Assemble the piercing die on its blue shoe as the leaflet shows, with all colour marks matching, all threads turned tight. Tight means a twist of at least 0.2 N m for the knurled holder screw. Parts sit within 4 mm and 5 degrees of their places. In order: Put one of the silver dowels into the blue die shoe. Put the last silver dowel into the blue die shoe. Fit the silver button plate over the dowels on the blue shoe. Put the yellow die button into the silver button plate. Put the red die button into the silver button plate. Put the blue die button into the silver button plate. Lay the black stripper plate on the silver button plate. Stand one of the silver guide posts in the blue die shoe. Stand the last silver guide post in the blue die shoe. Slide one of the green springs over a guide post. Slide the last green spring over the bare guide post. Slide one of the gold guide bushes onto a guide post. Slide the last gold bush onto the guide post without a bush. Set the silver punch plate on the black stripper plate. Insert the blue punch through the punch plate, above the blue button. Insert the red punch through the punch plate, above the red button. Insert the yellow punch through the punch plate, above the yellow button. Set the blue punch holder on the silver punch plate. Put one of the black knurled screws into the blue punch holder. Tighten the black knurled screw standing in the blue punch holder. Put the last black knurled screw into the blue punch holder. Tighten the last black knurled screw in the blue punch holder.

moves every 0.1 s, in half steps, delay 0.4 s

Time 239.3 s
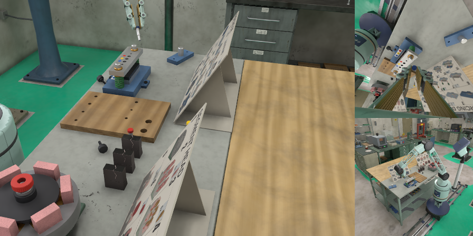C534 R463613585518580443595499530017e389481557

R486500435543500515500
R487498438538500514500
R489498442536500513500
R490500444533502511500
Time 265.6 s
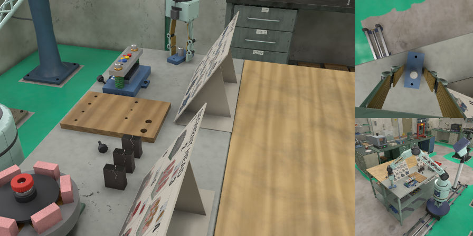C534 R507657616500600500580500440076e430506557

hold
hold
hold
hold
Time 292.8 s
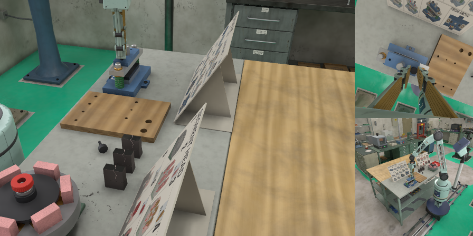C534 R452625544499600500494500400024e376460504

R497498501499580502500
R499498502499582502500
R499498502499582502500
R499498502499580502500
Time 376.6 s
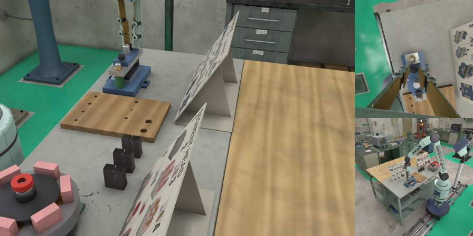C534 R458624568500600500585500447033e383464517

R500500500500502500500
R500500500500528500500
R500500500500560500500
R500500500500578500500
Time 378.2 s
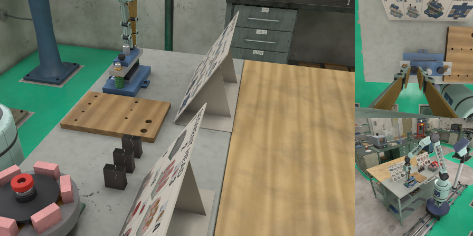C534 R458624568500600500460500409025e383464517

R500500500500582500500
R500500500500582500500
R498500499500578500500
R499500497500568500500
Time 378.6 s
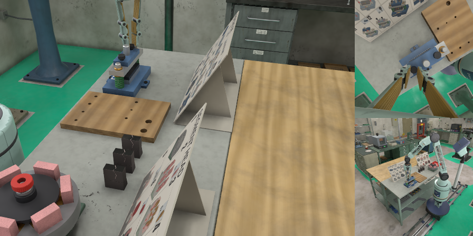C534 R458624569500600500415500448025e383464517

R498500499500556500500
R500500500500542500500
R499500502499532502500
R500500500500522500500
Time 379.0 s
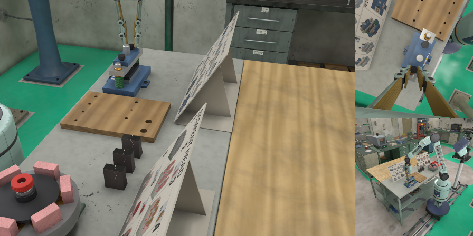C534 R458624568500600500400500510025e383464517

R500500500500516500500
R500500500500512500500
R500500500500508500500
hold
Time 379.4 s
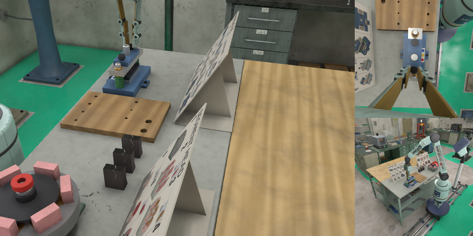C534 R458624568500600500406500535025e383464517

R500500500500502500500
hold
hold
hold
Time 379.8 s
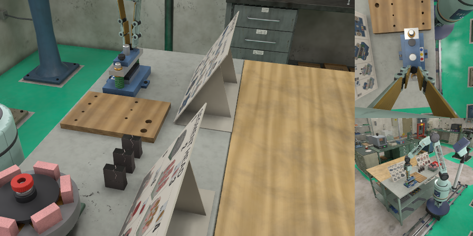C534 R458624568500600500410500543024e383464517

hold
hold
hold
R500502500500502500510
R500502500500502500508
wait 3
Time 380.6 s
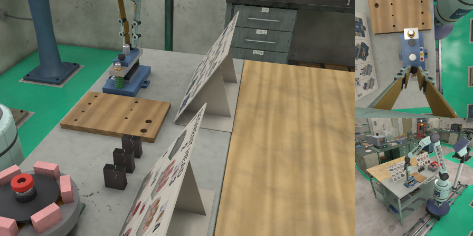C534 R458624568500600500410500543025e383464517

hold
hold
hold
R500476500
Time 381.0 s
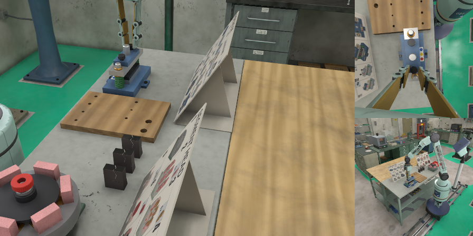C534 R458625568500600500410500544033e384464517

R500450500500500500537
R498420499
R500408500
R500410500
R500424500
R502448501
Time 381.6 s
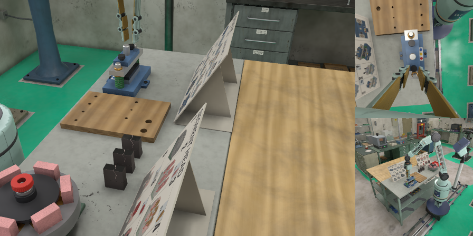C534 R458618568500600500410500544033e381463515

R500468500
R502488501
hold
hold
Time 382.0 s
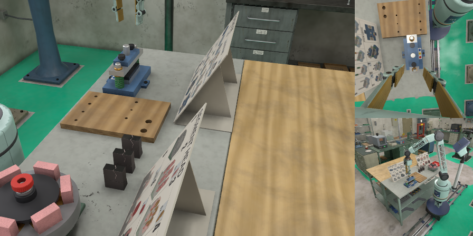C534 R458600568501600500410500544070e372460509

hold
hold
hold
hold
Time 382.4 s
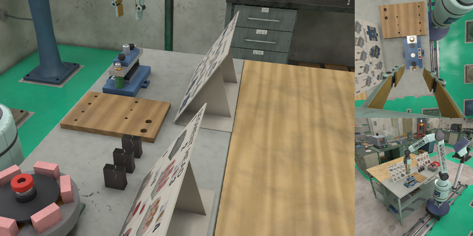C534 R458597568500600500410500544070e371459508

hold
hold
hold
hold
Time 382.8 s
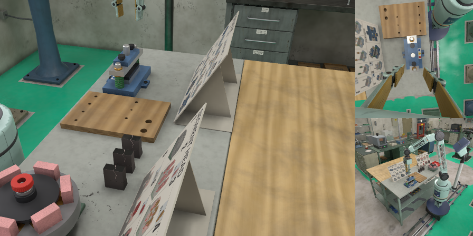C534 R458597568500600500410500544070e371459508

hold
hold
hold
hold
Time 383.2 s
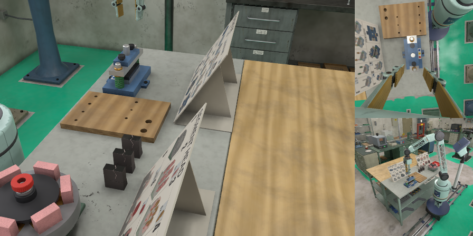C534 R458597568500600500410500544070e371459508

done
